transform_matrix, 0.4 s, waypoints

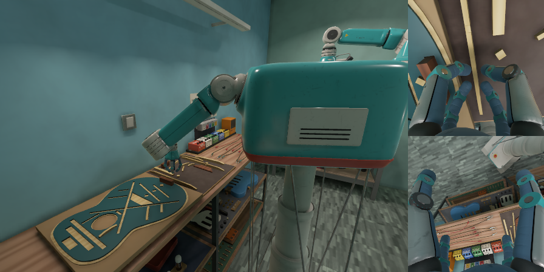R 371 -196 535, 0 0 -100, 0 100 0, 126, tips 0 -73 123, 72 0 123, 0 72 123, -72 0 123. L 264 569 79, 0 1 -100, 98 19 0, 23, tips 0 19 123, 19 0 123, 0 -18 123, -19 0 123. Base. Camera -662 253 556, 95 14 -28, 14 -99 -2
right matrix: -1.000 0.001 -0.003 0.371 0.001 1.000 0.001 -0.196 0.003 0.001 -1.000 0.535; gripper: 0.126; thumb: 0.000 -0.073 0.123; index: 0.072 0.000 0.123; middle: 0.000 0.072 0.123; ring: -0.072 0.000 0.123
left matrix: -0.186 0.982 0.000 0.264 0.982 0.186 0.009 0.569 0.009 0.002 -1.000 0.079; gripper: 0.023; thumb: 0.000 0.019 0.123; index: 0.019 0.000 0.123; middle: 0.000 -0.018 0.123; ring: -0.019 0.000 0.123
base: 0.000 0.000 0.000

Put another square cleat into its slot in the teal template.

left matrix: -0.067 0.998 -0.002 0.311 0.998 0.067 0.001 0.557 0.001 -0.002 -1.000 0.061
base: 0.000 0.000 -0.001
